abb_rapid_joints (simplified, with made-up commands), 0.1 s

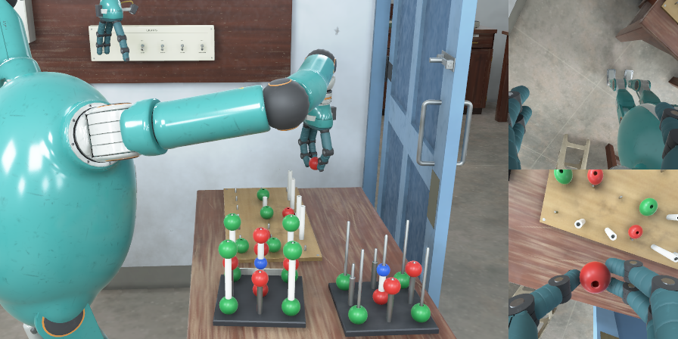R joints 96 69 -73 87 101 -94 -39, 514 -288 184, 0 0 -100, 20 98 0, 23, tips 0 -20 145, 12 20 147, -12 20 146. L joints 15 134 24 105 -39 100 -58, 294 326 389, 0 0 -100, 0 -100 0, 126, tips 0 75 145, 12 -74 147, -12 -74 147. Torso joints 478. Base. Camera -439 -1275 657, 58 74 -34, 79 -61 1
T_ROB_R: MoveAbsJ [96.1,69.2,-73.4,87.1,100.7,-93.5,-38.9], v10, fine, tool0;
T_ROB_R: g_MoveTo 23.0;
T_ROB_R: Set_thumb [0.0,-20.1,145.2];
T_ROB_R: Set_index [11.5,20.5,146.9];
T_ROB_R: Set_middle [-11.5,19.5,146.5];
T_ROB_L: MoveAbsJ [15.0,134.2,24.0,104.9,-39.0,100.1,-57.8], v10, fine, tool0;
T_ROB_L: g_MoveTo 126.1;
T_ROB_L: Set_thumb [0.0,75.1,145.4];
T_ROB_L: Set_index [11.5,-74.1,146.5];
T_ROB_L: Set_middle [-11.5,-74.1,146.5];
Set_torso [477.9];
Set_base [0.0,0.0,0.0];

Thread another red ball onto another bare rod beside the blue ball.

T_ROB_R: MoveAbsJ [94.1,76.5,-72.7,89.6,101.3,-93.5,-47.4], v400, fine, tool0;
T_ROB_R: g_MoveTo 8.6;
T_ROB_R: Set_thumb [0.0,-11.8,142.4];
T_ROB_R: Set_index [11.5,12.9,144.8];
T_ROB_R: Set_middle [-11.5,14.2,145.1];
T_ROB_L: MoveAbsJ [15.7,134.0,24.1,105.0,-39.0,100.5,-57.5], v30, fine, tool0;
Set_torso [476.6];
Set_base [-0.1,-0.1,0.0];
